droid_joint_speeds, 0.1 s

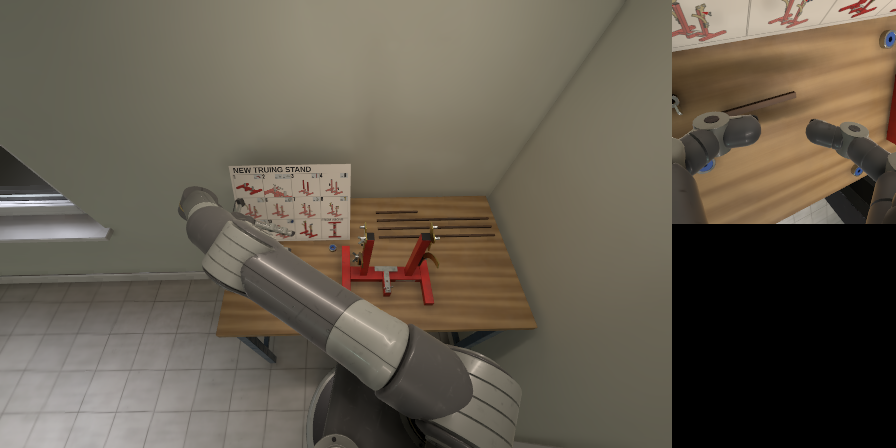R joints -73 77 -24 53 -17 80 125, 434 532 107, 16 -38 -91, 2 -92 39, 36, tips 0 -31 158, 30 125 157, 0 28 160, -30 125 157. Torso joints 975. Base. Camera 9 172 981, 54 12 -83, 22 -98 0

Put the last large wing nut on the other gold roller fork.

[0.33, 0.20, 0.41, -0.43, 0.49, -0.49, -0.10, 0.76, 0.000, 0.000, 0.000, 0.000, 0.000, 0.000, 0.000, 0.000, 0.000, 0.000, 0.000, 0.000, 0.000, 0.000, 0.000, 0.00]
